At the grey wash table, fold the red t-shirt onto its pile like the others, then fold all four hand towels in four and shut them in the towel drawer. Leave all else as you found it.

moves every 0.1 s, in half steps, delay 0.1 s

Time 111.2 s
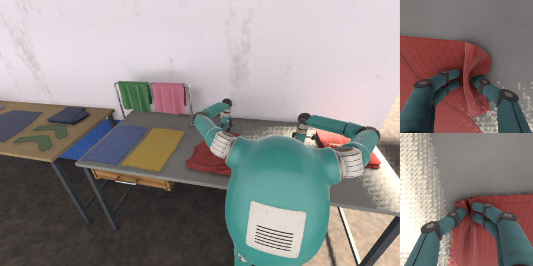C534 R645716511500600500470500405008t500492645i512517646m488517646e695652456 L542715573501600501575499566018t500516646i512481647m488481647e495652514

R500508502t500505500i500496500m500496500 Lt500495500i500505500m500505500
Rt500505500i500496500m500496500 Lt500495500i500505500m500505500
Rt500505500i500496500m500495500 Lt500496500i500505500m500505500
R500508500t500500499i500495500 Lt500496500i500505500m500505500
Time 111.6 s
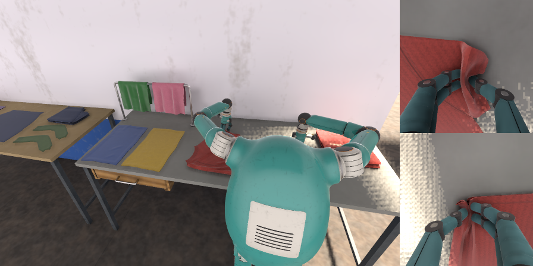C534 R645715511500600500469500405003t500495646i512515647m488516647e695652456 L541715573500600501575499566007t500510645i512487647m488486647e495652514

R500508500t500500499i500494500m500494500 Lt500496500i500505500m500505500
R500506500m500499499 Lt500496500i500505500m500505500
Ri500494499 Lt500496500i500505500m500505500
Rt500507497i500496498m500495498 Lt500500501i500506500m500506500
Rt500511495i500492497m500491498 L498508500i500506500m500506500
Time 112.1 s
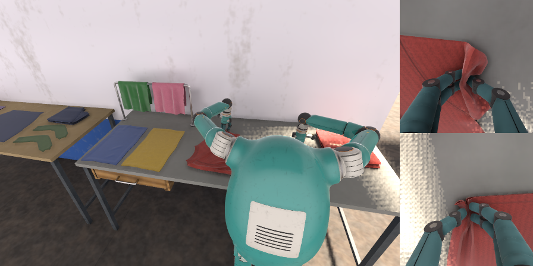C534 R645715511500600500469500405003t500493646i512512647m488514647e695652456 L541715573500600500575499566000t500508646i512491647m488490648e495652514

Rt500515492i500489495m500488496 Lt500500499i500507499m500507499
R500508502 Li500508499m500508499
Rt500514493 Lt500497499i500504499m500504499
L500508500t500491497i500506497m500506497
R502506500 Lt500486494i500509495m500509495
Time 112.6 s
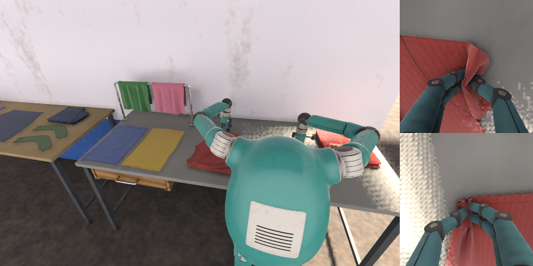C534 R645716511500600500470500405001t500494646i512512647m488512646e695652457 L541715573500600500575500566000t500509646i512494648m488494647e495652514

Lt500484493i500512494m500512494
hold
Lt500485493
R500508500 L500508500
hold
hold
L498510500
hold
hold
L500508500
hold
R502506502
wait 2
R500506500
hold
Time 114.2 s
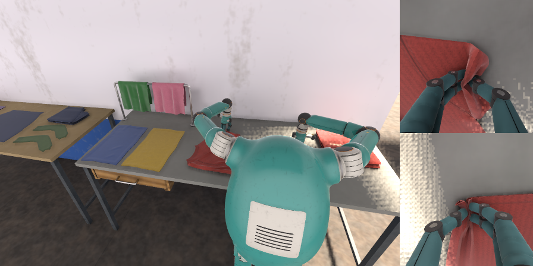C534 R645716511500600500469500405001t500494646i512512647m488512646e695652456 L542715573500600500575500566000t500508646i512495647m488494647e495652514

hold
L498506498
L497504496
R500502500502500500500 L497500496500496500500
R500500500 L497492492
R500498500504500499500 L494484491498494500500
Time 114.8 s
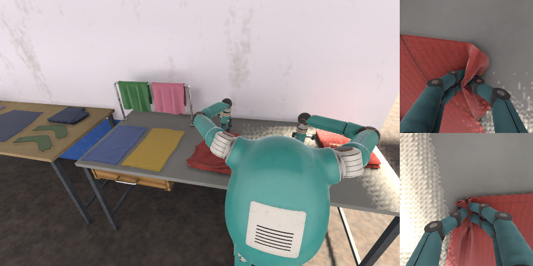C534 R645715511500600501469501405001t500494646i512512647m488512646e696652456 L541715572500600501574499567000t500508646i512495647m488494647e493651513

R500496500506500499500 L494478489498492500500
R500494498506500499500 L495476483500490500500
R500492498506500499500 L492474479500488500500
R500492498508500499500 L490472475500486500500
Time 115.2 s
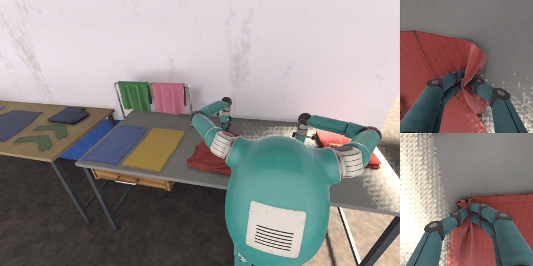C534 R645714511501600505469505405001t500494646i512512647m488512646e697652455 L540710569500600500570500572000t500508646i512495647m488494647e489648512

R498492498510500498500 L489474473502484500500
R500494498510500498500 L489474470506482497500
R499496496511500496500 L490474467506480497500
R497496494511500496500 L490474463506478497500
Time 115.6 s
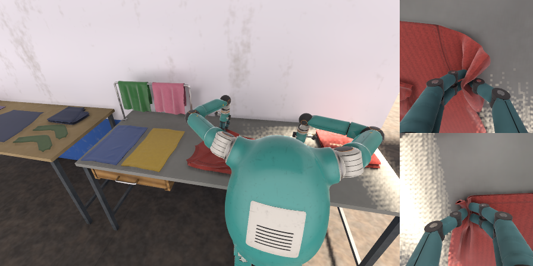C534 R645712510503599514470514406001t500494646i512512647m488512646e698651453 L537703562501600504558496581000t500508646i512495647m488494647e481645508

R497496496512500498500 L487476462506478497500
R499496496512500498500 L487478462506478497500
R499498494511500496500 L487480460506478497500
R499498494511500496500 L487484460506480497500
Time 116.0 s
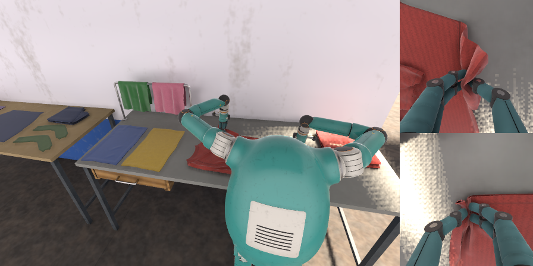C534 R644711509506597523470523407001t500494646i512512646m488512646e700651451 L534698553502600509543491590000t500508646i512495647m488494647e473640502

R499498494512500498500 L487488462505480495500
R499500496512500498500 L489494461505480495500
R497500496511500496500 L490500463506480497500
R497502494511500496500 L488502464506480497500
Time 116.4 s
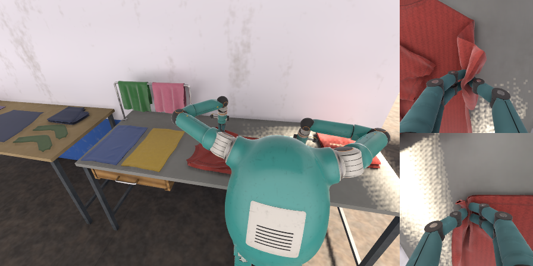C534 R644711509508595531471532410001t500494646i512512646m488512646e701651449 L532696545504599514528485595000t500508646i512495647m488494647e466637496

R499502494512500498500 L488506464503480495500
R499502494512500498500 L490508463503480493500
R499502494512500498500 L490512463505482495500
R497502494511500496500 L488514466505482495500
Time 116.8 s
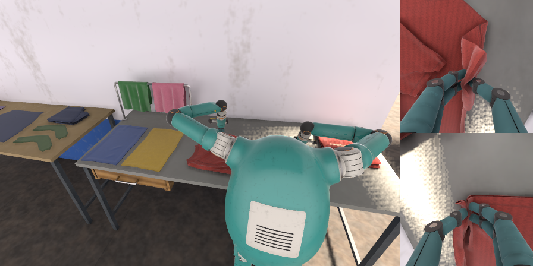C534 R644711508509592539471540413001t500494646i512512646m488512646e703652447 L530697537505598518515481597000t500508646i512495647m488494647e461633489

R497502494510500496500 L488516468503482495500
R497502494508500499500 L491516471501486496500
R499502496508500499500 L494516477503488495500
R500502498506500499500 L495514481502490498500
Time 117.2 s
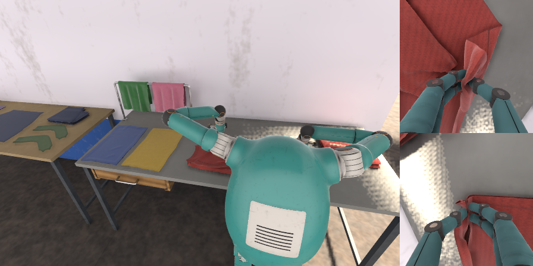C534 R643711507511588546472547416001t500494646i512512646m488512646e703654446 L527701530506597522501478598000t500508646i512495647m488494647e457630485

R500502498504500499500 L495512485502492500500
R500502498504500499500 L496508490
R500502498i500490496 L497504494500498498500
L500502498500498498500
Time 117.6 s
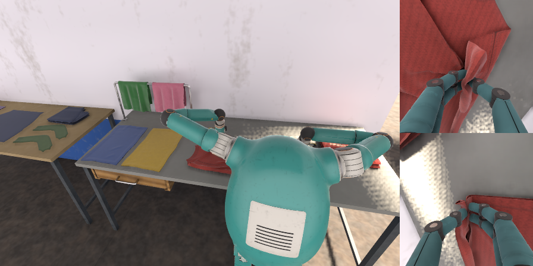C534 R643712506512587549472550418001t500494646i512512646m488512646e703654446 L526703528506597523497477597000t500508646i512495647m488494647e456629483

hold
hold
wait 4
R497500496 L497504494500498500500
R497500492502500500500 L496506489500496500500
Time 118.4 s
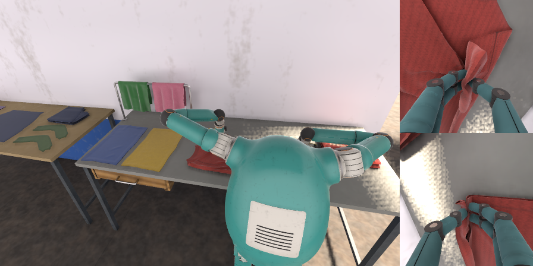C534 R643712506512587549472550418001t500494646i512512646m488512646e703654446 L526703527506597523496477597000t500508646i512495647m488494647e456629483

R496502489504500499500 L495510481498494500500
R497502484506500499500 L494514475498492500500
R497502480506502497500 L493516473498490498500
R495502481506500497500 L493516473498490498500
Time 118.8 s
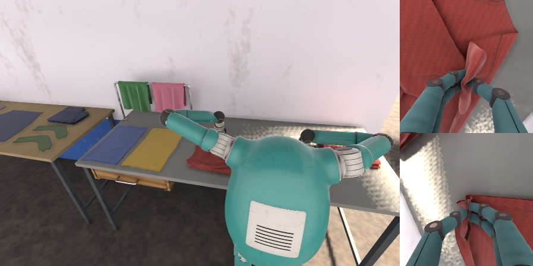C534 R642712503513585552473553420001t500494646i512512646m488512646e703656445 L525706522505597522490479597000t500508646i512495647m488494647e455628481

R493502481506500499500 L491514471498490498500
R495502483506500499500 L491514473498492498500
R496500487504500499500 L494512479498494498500
R498500490 L496508487498496500500
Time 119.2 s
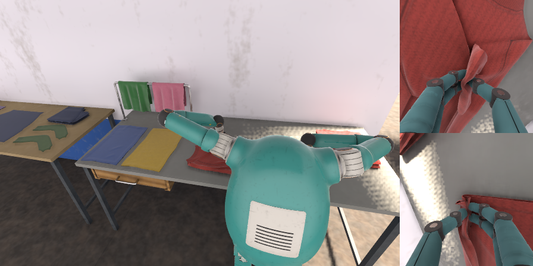C534 R641712499513582555473557422001t500494646i512512646m488512646e704657444 L523709516505598521483480597000t500508646i512495647m488494647e454627479

R499502496502500500500
L500502498500498500500
R500500500
hold
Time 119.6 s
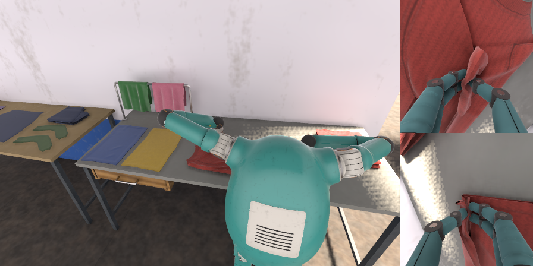C534 R641712499513582556473557422001t500494646i512512646m488512646e704658443 L523710515504598521482481596000t500508646i512495647m488494647e454627479

hold
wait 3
R500500500498500500500
R500500502t500510495i500492497m500492497 L500500500498500500500t500489495i500508496m500508496
R501500504496500501500t500500498i500496499m500497499 Lt500497498i500501498m500502498
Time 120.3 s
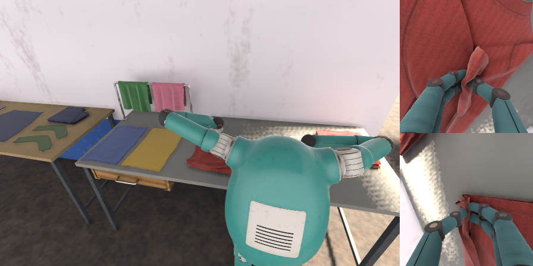C534 R641712499513582555473556422001t500494646i512512646m488512646e704657444 L523710515504598520482481597000t500508646i512495647m488494647e454627479

R501500504494500501500t500494499i500499500m500499500 L500500500496500501500t500504499i500494499m500495499
R499498504494500501500t500493499i500501500m500501500 Lt500503500i500496500m500497500
R499498504494500501500t500492500i500503500m500503500 L500502500496500501500t500507500i500492500m500493500
R501500504494500501500t500493500i500504500m500504500 L500502500496500501500m500495500
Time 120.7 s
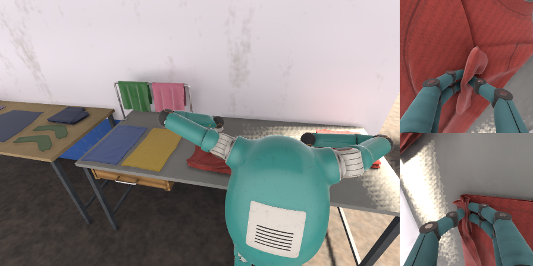C534 R641712500513585551473552419010t500485645i512513646m488513646e703656445 L523710515504598517482484597008t500513645i512488647m488488647e455628480

R501500504494500501500i500504500 L502502500496500501500t500505500i500494500m500494500
R501498504494500501500t500496500i500505500m500505500 L502500500496500501500t500503500
R500500502494500503500 L500500500496500501500t500504500i500496500m500496500
R500500502494500503500t500497500i500504500m500505500 L500500500496500501500t500504500i500496500m500496500
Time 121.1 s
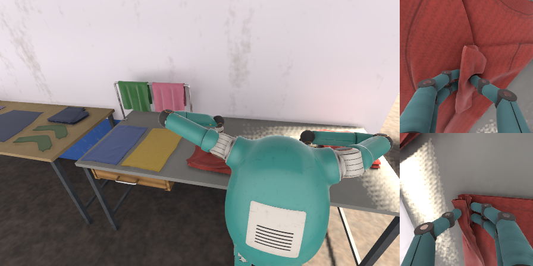C534 R641712500512587547472549417019t500481645i512517646m488517646e703655445 L523710515503599514482486597017t500517645i512484647m488484647e455629481

R502498502494500501500 L500502498496500501500t500504500i500496500m500496500
R500498502492500501500t500496500i500504500m500504500 L500502498496500503500t500504500i500496500m500496500
R500500502492500501500 Lt500504500i500496500m500496500
R500500500494500501500t500497500i500504500m500503500 L502500500496500501500
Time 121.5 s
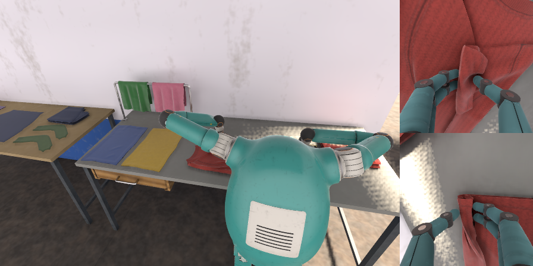C534 R641712500511590543472544415027t500477645i512521646m488521646e703654446 L523711515502599512482489598026t500522645i512479647m488479647e455630481

R500498500494500501500 L502500498494500501500t500502500i500498500m500498500
R500498500494500501500t500498500 L501500496492500501500
R500500498494500501500m500501500 L501500492490500502500
R500500498496500501500i500501500m500501500 L502500487490500502500t500501500i500499500m500499500
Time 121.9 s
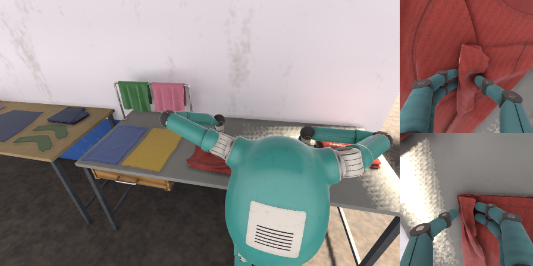C534 R641712500510592538471539413031t500475645i512524646m488523646e703653446 L523711513501600505483495598030t500524645i512477647m488477647e456631483

R500498498496500501500 L503500483490500502500
R499498496494500501500t500499500i500501500m500502500 L504500479490500504500i500499500
R499498496494500501500i500501500 L506502475489500504500
R499498496494500503500t500499500i500501500 L505502473488500502500
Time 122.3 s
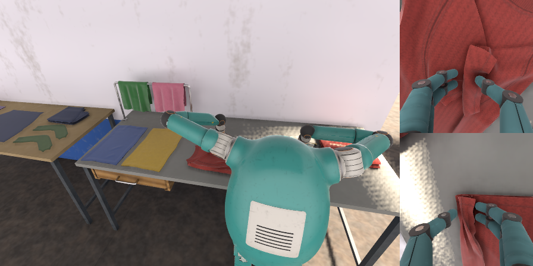C534 R641712499509593535471536411033t500474645i512525646m488525646e703653447 L524711509499600498483502598031t500525645i512476647m488476647e457633485

R499498494494500503500t500499500i500501500 L505500473490500502500e505496505
R499496494496500501500t500499500i500502500m500501500 L505500471490500504500t500501500i500499500m500499500
R499496494496500501500t500499500i500501500 L505500471490500504500
R497498492494500501500t500498500i500501500m500501500 L505502471488500502500
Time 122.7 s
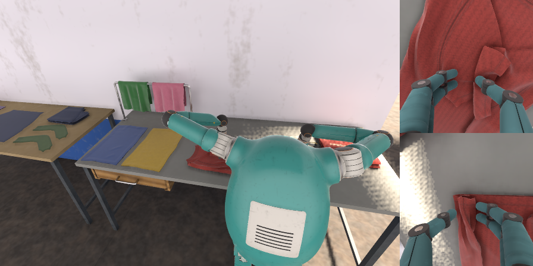C534 R641711498508595532471533410036t500473645i512526647m488526646e703652447 L525711502497600491483509598033t500526645i512476647m488476647e458633486

R497496492494500501500t500499500i500501500 L503500473488500502500
R497496494494500501500t500499500m500501500 L503500473490500502500i500499500m500499500
R499496494494500501500i500501500m500501500 L504500475490500502500
R499494494496500503500t500498500i500502500m500502500 L502502477488500502500t500501500m500499500
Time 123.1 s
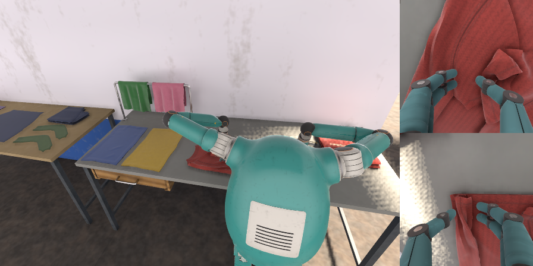C534 R640710496507596527470528409038t500472645i512527647m488527646e703651447 L526711496495598482482517597034t500526645i512475647m488475647e458634487

R499494494494502503500 L499500482490500502500
R497494494492502501500t500497500i500503500m500503500 L497498484492500501500t500503500i500498500m500497500
R495488497492504501500 L498496488494504501500
R493480497490506504500t500497500i500504500m500504500 L498490490496506501500t500503500i500496500m500496500
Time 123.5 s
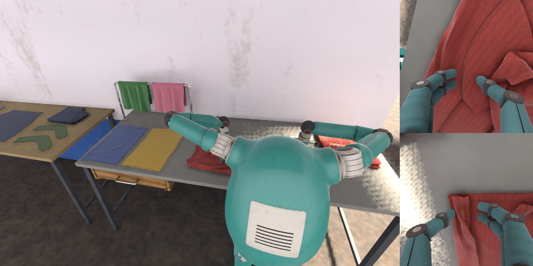C534 R639708495506597521468522408043t500469645i512530647m488530646e702650448 L526710492494597476484522596039t500529645i512473647m488472647e459635488

R489472498489506504500e492478514 L498482490498506498500t500503500
R487466498489506504500t500496500i500504500m500504500 L498476490498506498500t500503500i500496500m500497500
R486462498489506504500 L499474492498506498500t500503500
R486462500490506504500t500497500i500503500m500503500 L499474494500506498500t500503500i500497500m500497500
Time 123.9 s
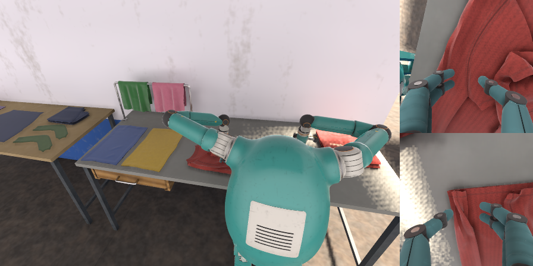C534 R637701494504599514463514408050t500466645i512533647m488533646e700645451 L525706490494597475488524596045t500531645i512470647m488470647e458632486

R486464500492506503500 L499474494500506500500
R490472500492504503500t500498500m500502500 L499480496498504500500t500502500
R494482501494502501500 L500488498
R496490501498502500500 L500492500500502500500
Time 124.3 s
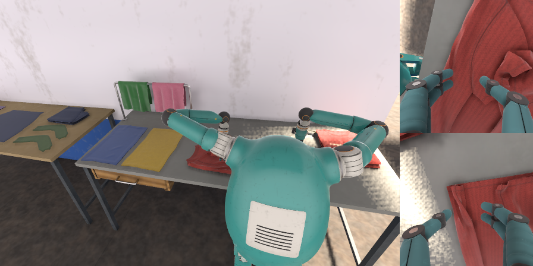C534 R635695494503600508460509409054t500464645i512535647m488535646e698643454 L525701490493597475491524597049t500534645i512468647m488468647e458630485

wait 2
R500500500
hold
B499500500
B491496500
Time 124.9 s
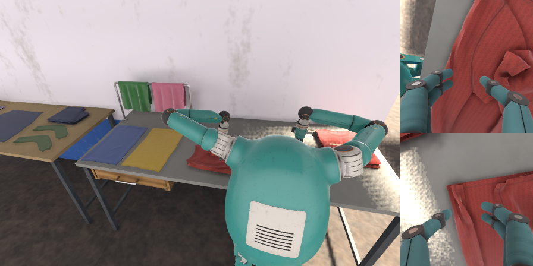C534 R634694494502600508460509409054t500463645i512535647m488535646e698642454 L525701489493597475492524597049t500534645i512468647m488468647e458630485

B479489501
R501496494500500500500 L501496494500500500500 B470484501
B470485501
R500500498 L500500498 B480490500
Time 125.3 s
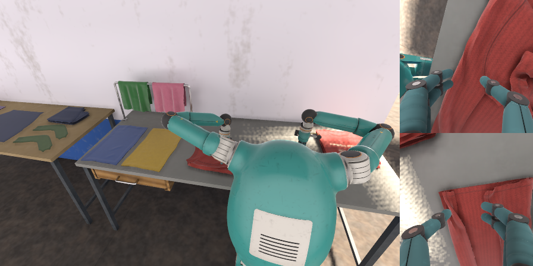C534 R636694481502600508460509409054t500463645i512535647m488535646e700642442 L527700476493597475492524597049t500534645i512468647m488468647e460630473

hold
hold
hold
hold
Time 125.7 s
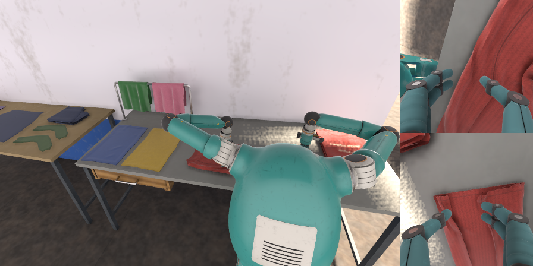C534 R636694481503600508460508409055t500463645i512535647m488535646e700642440 L527701476493597475492524597049t500534645i512468647m488468647e460630471

hold
hold
hold
hold
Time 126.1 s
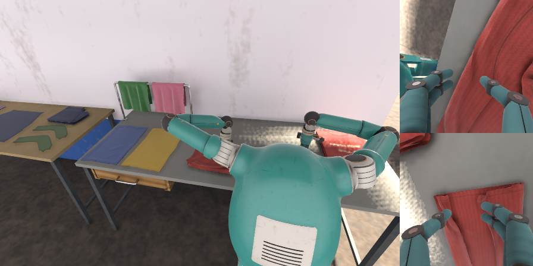C534 R636694481503600508460508409055t500463645i512535647m488535646e700642440 L527701475493597475492524597049t500534645i512468647m488468647e460630471

hold
Lt500499500
R500500500500502500500 L503498504500502500500
R500500498500504500500 L505496507502506498500
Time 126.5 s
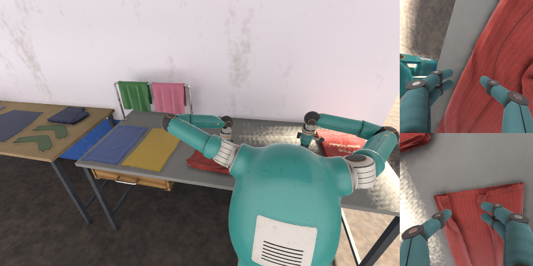C534 R636694480503600508459509409055t500463645i512535647m488535646e700642440 L527701476493597475492524597049t500534645i512468647m488468647e460630471

R497500496498504500500 L508494509502508498500t500501500
R497500496498506500500 L512492510502510498500t500501500
R499500496498508500500 L514490512504512497500i500499500m500499500
R499500494498508502500 L517488515504514497500
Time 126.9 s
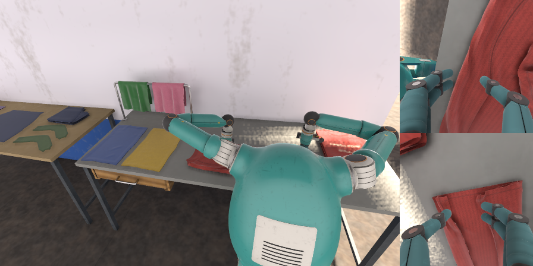C534 R636694479502600507454507411055t500463645i512535647m488535646e700642441 L530698478493597478502522598049t500534645i512467647m488467647e461631473

R497500492498510502500 L519488517503516495500t500501500
R497500492498512500500 L524486520505520495500i500499500
R495500493496514501500i500501500 L528484523505522495500t500501500i500498500m500498500
R494500491496516503500 L533484525505524493500t500501500
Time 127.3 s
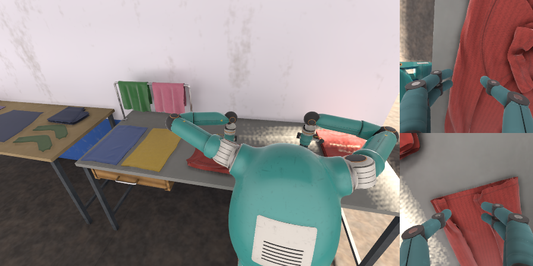C534 R635694478502600505447505415055t500463645i512535647m488535646e700643441 L535696483493598482515519597051t500535645i512467647m488467647e465634478

R496500490496516503500 L537484524507526493500t500502500
R496500489496518503500 L539484526507530493500
R494500489496520503500 L543488527507532493500t500502500i500498500m500498500
R494500489496520501500 L545492527507530493500
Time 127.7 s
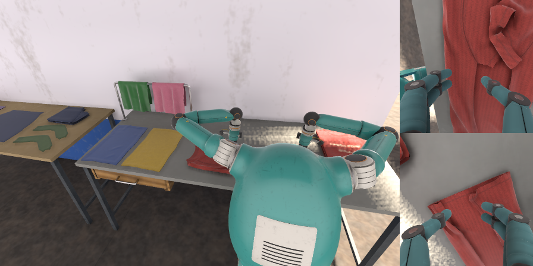C534 R634694475501600502434502425055t500463645i512536647m488535646e700643441 L545692489496599489541512591055t500537645i512465647m488465647e472637485

R494500487496520501500 L547496524507530493500
R492500487498522502500 L549498524505528495500
R492502487498522502500 L555500523504526497500
R492502487500524500500 L559502524502526498500
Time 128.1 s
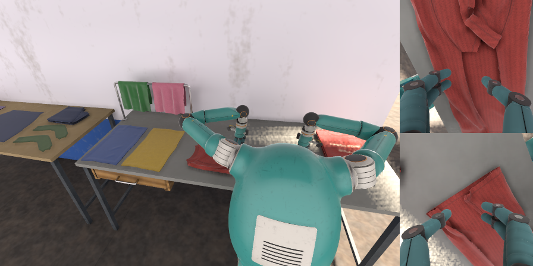C534 R632694472500600500422500437055t500463645i512536647m488535646e700643441 L556692495497600493559507580056t500537645i512464647m488464647e482642493

R492502487500524500500 L561502524502528498500
R492504487500524500500 L563502522502528498500
R491504485500524500500 L567502521504526497500e564506527
R489506486500524500500 L569502521504526497500
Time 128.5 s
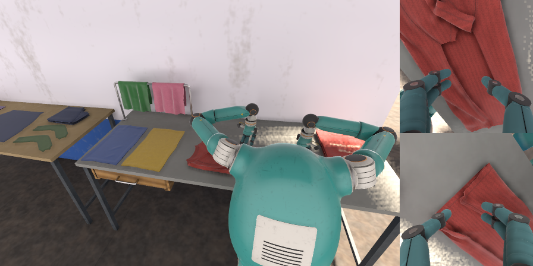C534 R630695469500600500413501451055t500463645i512536647m488535646e699644442 L569692499497600494573506568056t500537645i512464647m488464647e496645500

R490506488500522500500 L571502520504526497500
R490506488498524500500 L570504518502526498500
R492506487498524502500 L570502518502526498500
R492508487500524502500 L569502514504526497500
